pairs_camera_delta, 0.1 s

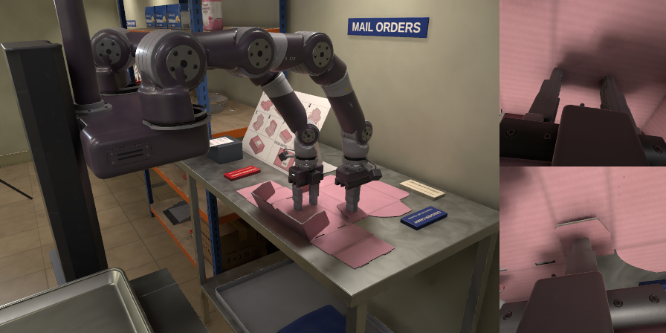R 290 114 1104, 4 93 37, 84 -23 49, 0. L 169 111 1172, 4 93 37, -84 23 -49, 50. Base. Camera 560, -4 -93 -37

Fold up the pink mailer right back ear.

R: position x=+1 y=+12 z=+7 rotation rx=+0.2 ry=+0.0 rz=-0.1 grip=+1 | L: position x=-1 y=+7 z=+2 rotation rx=-0.1 ry=+0.1 rz=+0.2 grip=+1 | base forward=+0 left=+0 turn_left=+0.0
